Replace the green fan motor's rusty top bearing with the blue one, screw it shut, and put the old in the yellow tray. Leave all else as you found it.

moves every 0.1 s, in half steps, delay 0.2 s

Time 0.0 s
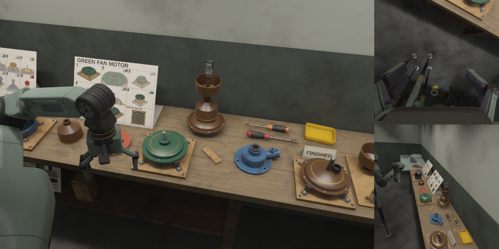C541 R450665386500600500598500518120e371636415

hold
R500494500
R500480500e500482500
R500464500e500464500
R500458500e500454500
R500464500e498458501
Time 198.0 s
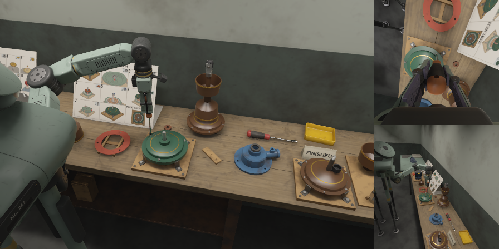C541 R464680484500600500504500600030e378644470

R500504503502618501500e501494498
R502504504502620501500
R502504504500620500500e500490497
R503504503500620500500
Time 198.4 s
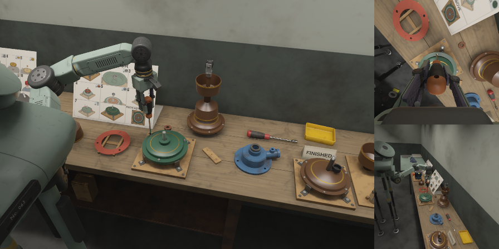C541 R464680484500600500577500564030e379644470

R502504501500618500500e498498499
R503504500500620500500e501496498
R503504500500618500500e500502500
R503504500500614500500e501496498
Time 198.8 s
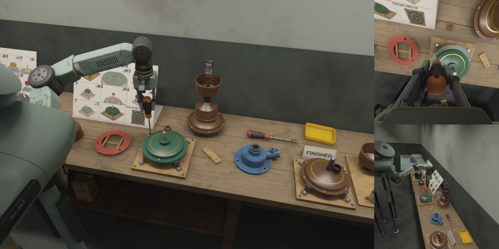C541 R465680485500600500599500485030e379644470

R502504501500572500500
R500504500500530500500
hold
hold
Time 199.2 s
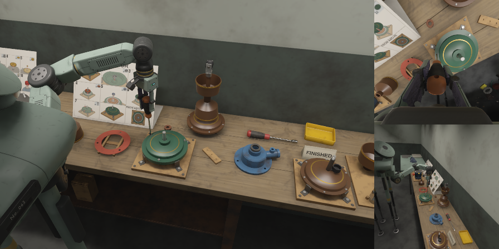C541 R465680484500600500571500429030e380643470

R500498500500482500500
R499492502500458500500
R499492502500422500500
R497494500500394500500
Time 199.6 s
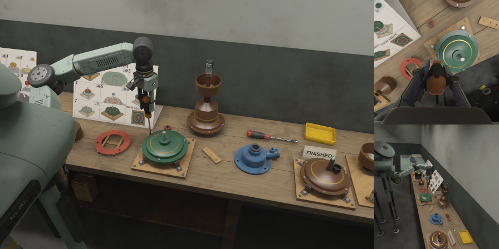C541 R465680484500600500576500435030e379643470

R497498500500378500500e490454477
R497498500501376498500e493474487
R498498499501376498500e495490493
R498500499500376500500e497502500
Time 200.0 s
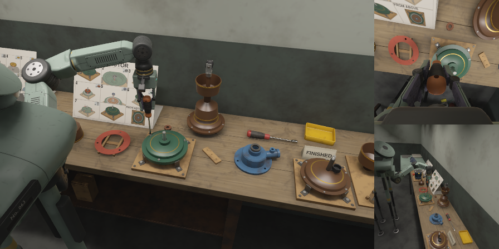C541 R465679485500600500600500505030e378636466

R497500497500374500500e499504502
R498500496500374500500e499502502
R498500496500374500500e498498499
R500500497500374500500e501496498
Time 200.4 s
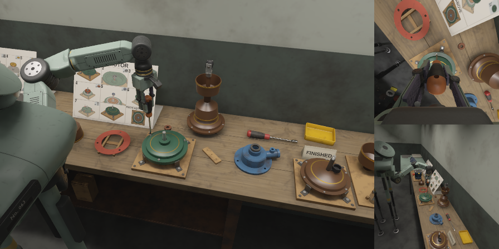C541 R464679484500600500559500581030e378635466

R501500498500376500500e502502501
R501500498500374500500e501496498
R501498498500376500500e502506504
R501498498500374500500e502502501
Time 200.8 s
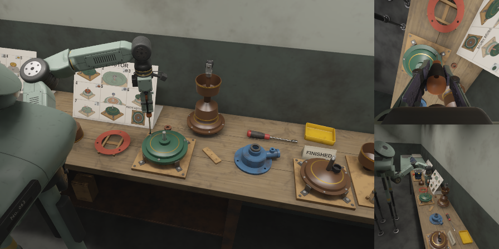C541 R464679484500600500475500597030e377635466

R503500500500376500500e503502503
R503500500500376500500e503494497
R503500500500376500500e503498500
R501500498500374500500e503504503
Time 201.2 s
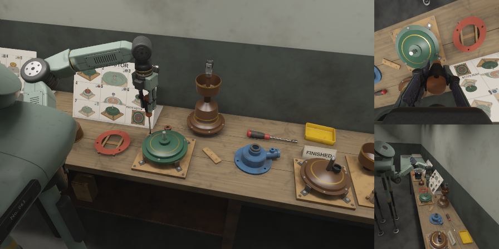C541 R465679484500600500408500540030e378635466

R503500500500374500500e502500501
R502500501502378501500e505504504
R502506501502382501500e503498500
R502512501500404500500
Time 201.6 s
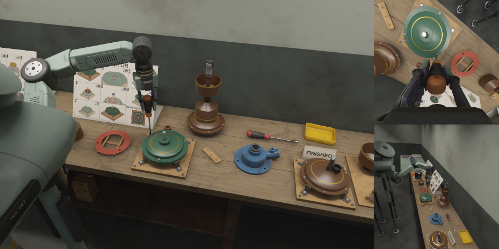C541 R465679483500600500412500453030e378635466

R500510500500482500500
R498504499500564500500
R498504499500608500500
R498504499497620500500
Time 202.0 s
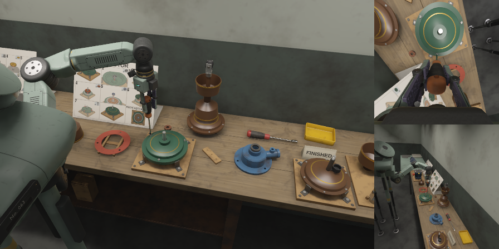C541 R465680483500600501436500423030e378634466

R498504499497620500500
R497504500497622500500
R497504500500618500500e500526510
R497504500500618500500e496508502
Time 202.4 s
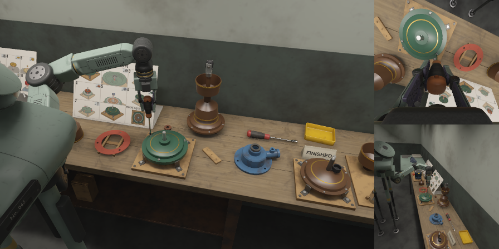C541 R465680483500600500400500495030e379641469

R497504500499620502500
R497504503499620502500e497498497
R497504503499620502500
R497504503500620500500e496498499
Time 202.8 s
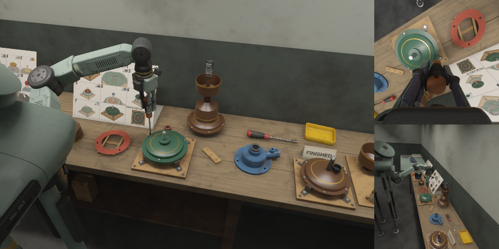C541 R465680483500600501429500570030e379644470

R497504503500618500500e500498500
R499504504499618502500e502502501
R499504504499618502500e503498500
R500504503500620500500e500498500
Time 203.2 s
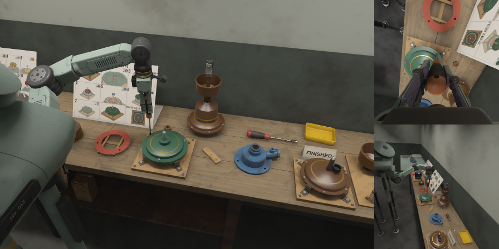C541 R464680484500600500505500600030e378644470

R500504503500620500500e500494497
R500504503500622500500
R502504504500618500500e498498499
R503504503500618500500
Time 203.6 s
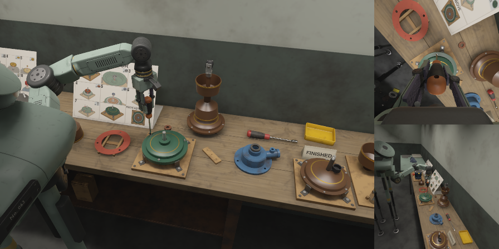C541 R464680484500600500578500563030e378643470

R503504500502620501500e501494498
R503504500502620501500e501496498
R502504501500620500500e500502500
R502504501500610500500e500498500
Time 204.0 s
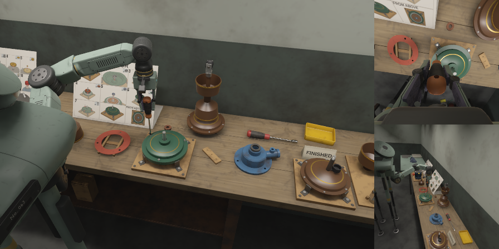C541 R465680484500600500599500484030e379644470

R502504501500574500500
hold
hold
hold
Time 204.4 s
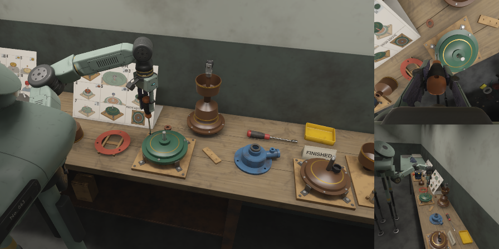C541 R465680484500600500571500429030e379643470

R500498500500482500500
R500492500500458500500
R499492502501424498500e493466484
R497494500503394500500
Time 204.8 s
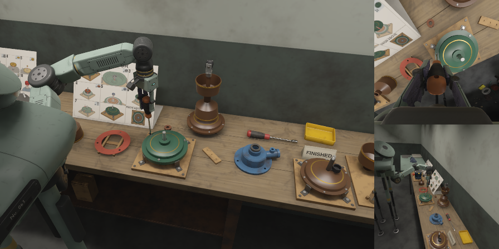C541 R465680485500600499576500435030e379643470

R497496500500378500500
R498498499500378500500e496482492
R497500500500374500500e495492496
R497500497500374500500e497502500
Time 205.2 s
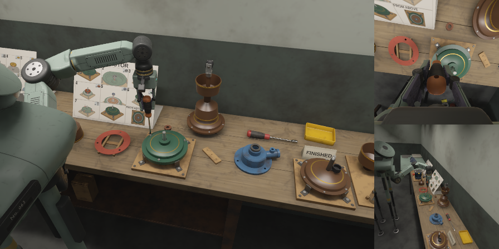C541 R465679485500600500600500504030e378635466

R497500497500376500500e495496496
R500500497500376500500e498500499
R500500497500376500500e500500500
R500498497500374500500e499502502
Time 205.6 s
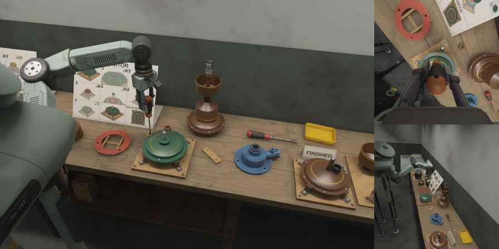C541 R464679484500600500559500581030e378635466

R500498497500374500500e499504502
R501500498502372501500e500500500
R501502498502374501500e502504501
R501500498500374500500e500494497
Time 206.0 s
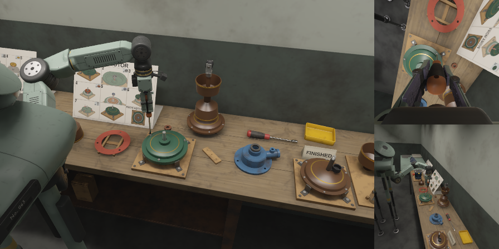C541 R464679484500600500474500597030e377635466

R501498498500374500500e500500500
R503498500500374500500e503498500
R504500501500376500500e503502503
R503500500500374500500e503504503
